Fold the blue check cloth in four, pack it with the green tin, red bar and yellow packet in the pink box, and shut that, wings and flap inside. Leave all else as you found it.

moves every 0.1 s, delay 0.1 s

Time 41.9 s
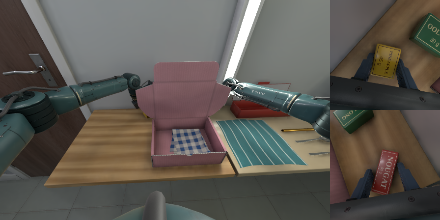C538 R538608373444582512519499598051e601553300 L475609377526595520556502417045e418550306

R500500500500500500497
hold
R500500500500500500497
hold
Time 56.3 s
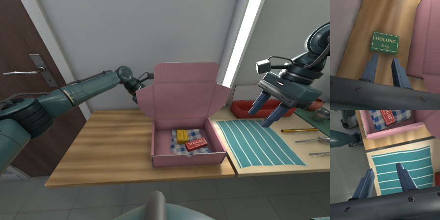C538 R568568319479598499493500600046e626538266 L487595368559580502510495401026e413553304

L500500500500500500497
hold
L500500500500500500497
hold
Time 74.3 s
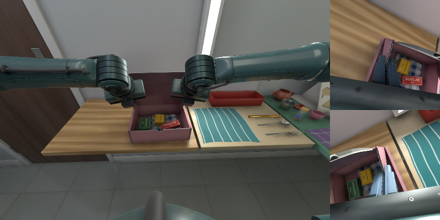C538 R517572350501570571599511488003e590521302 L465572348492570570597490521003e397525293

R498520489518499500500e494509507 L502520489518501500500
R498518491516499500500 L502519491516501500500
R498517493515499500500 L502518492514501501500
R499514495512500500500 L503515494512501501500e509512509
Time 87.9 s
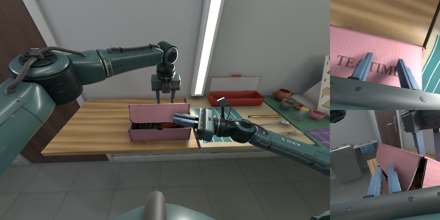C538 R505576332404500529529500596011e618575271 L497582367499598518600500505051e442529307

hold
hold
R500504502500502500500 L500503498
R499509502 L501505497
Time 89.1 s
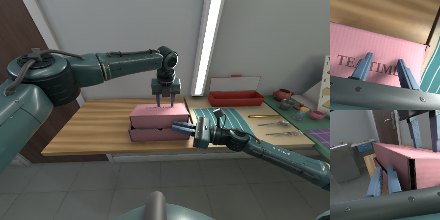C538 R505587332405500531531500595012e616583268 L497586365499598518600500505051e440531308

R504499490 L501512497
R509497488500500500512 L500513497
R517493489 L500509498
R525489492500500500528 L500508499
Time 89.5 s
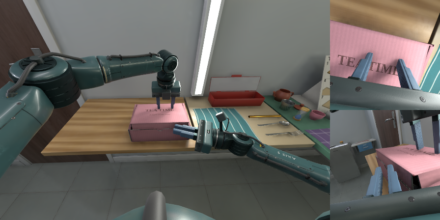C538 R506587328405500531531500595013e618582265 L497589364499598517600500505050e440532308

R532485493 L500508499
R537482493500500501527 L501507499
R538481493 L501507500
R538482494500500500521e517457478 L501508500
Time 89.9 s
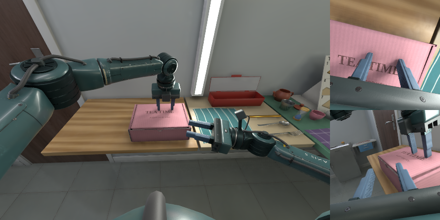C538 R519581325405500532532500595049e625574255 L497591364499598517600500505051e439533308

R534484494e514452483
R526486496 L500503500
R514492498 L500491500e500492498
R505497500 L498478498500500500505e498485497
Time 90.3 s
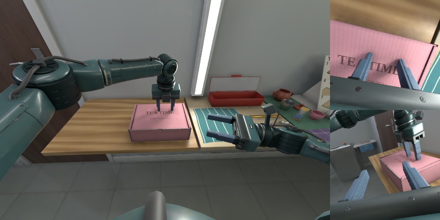C538 R534574322405500532532500595070e630555247 L497591364499598517600500505051e439533308

L489468493e486480495
L478467486500500500513
L468471480
L464477477500500500506
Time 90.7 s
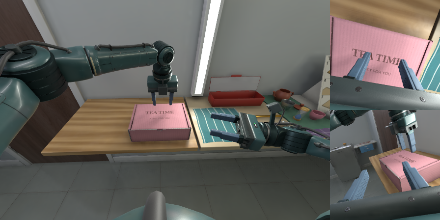C538 R535573322405500532532500595070e631552247 L492580361499598517600500505064e433526306

L466482478
L472487482
L485493490
L495498496
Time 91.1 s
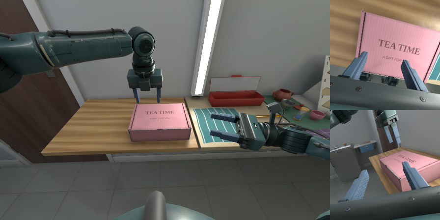C538 R535573322405500532532500595070e631552247 L477571351499598518600500505070e415521300

hold
hold
hold
hold
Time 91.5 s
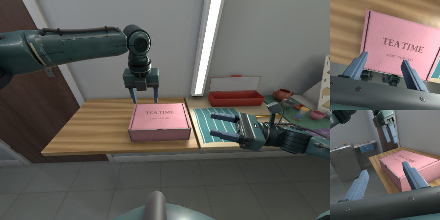C538 R535573322405500532532500595070e631552247 L477571351499598517600500505070e415521300

hold
hold
hold
hold
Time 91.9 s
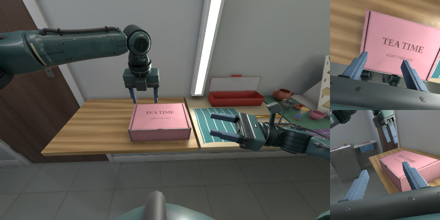C538 R535573322405500532532500595070e631552247 L477571351499599517600500505070e415521301

hold
hold
hold
hold
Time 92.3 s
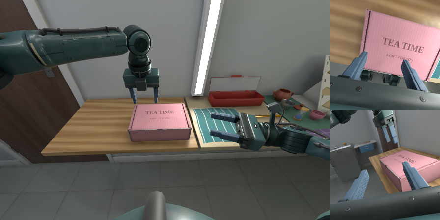C538 R535573322405500532532500595070e631552247 L477571351499599517600500505070e415521301

done
